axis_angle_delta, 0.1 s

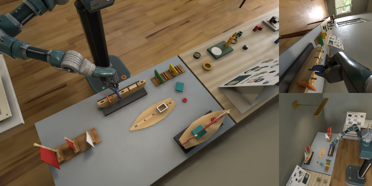R 525 -155 134, 66 6 -75, 5 99 12, 0, tips 15 38 124, 16 54 126, 7 45 63, -10 42 56, -22 42 50. Base. Camera 874 -294 825, -34 29 -89, 55 83 6

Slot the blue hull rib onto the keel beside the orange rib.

position: 0.0 0.1 -1.2; rotation: -0.61 -0.52 0.60 0.1; thumb: 0.2 1.1 -0.4; index: 0.1 -1.1 -0.4; middle: 0.0 0.0 0.0; ring: -0.1 0.0 0.1; little: 0.0 0.0 0.0
base: 0.0 0.0 0.0
